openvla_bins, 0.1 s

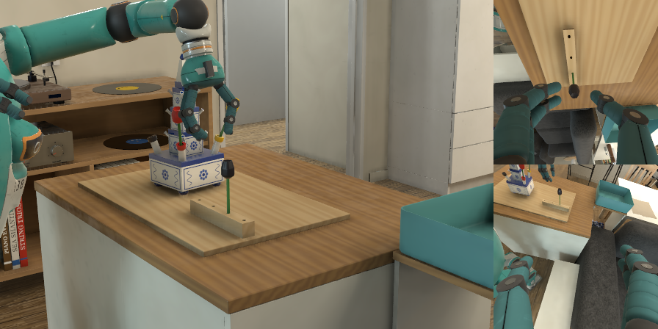R -357 -77 1098, 62 51 59, 71 -5 -70, 126, tips 0 -75 146, 12 74 147, -12 74 147. L -65 -69 1569, 20 98 2, 87 -19 45, 43, tips 0 31 146, 12 -29 146, -12 -30 147. Base. Camera 537, -2 -97 -26

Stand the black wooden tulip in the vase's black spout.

128 128 128 128 128 128 255 128 128 128 128 128 128 128 128 128 131 134 125 125 128 129 88 128 128 128 128 128 128 128 128 128 128 128 128
